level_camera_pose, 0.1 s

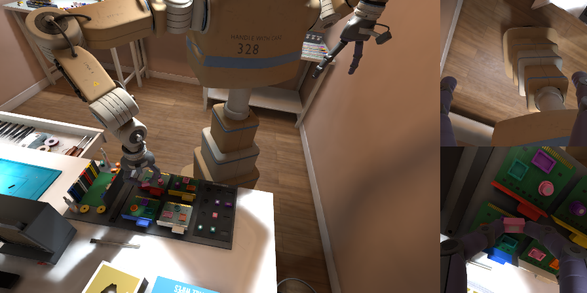R -187 590 373, 0 100 1, 94 -1 34, 18, tips 0 -17 145, 0 18 146. L 381 251 588, 0 100 0, -93 0 -38, 126, tips 0 75 146, 0 -74 147. Base. Camera 689, 8 72 69, 99 -11 0
R453647343500600501594499534018t500500500i500500500 L595563397500600500407500462126t500500500i500500500 B500500500

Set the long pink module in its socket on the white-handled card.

R464651334501600500600499510004t500515494i500479491
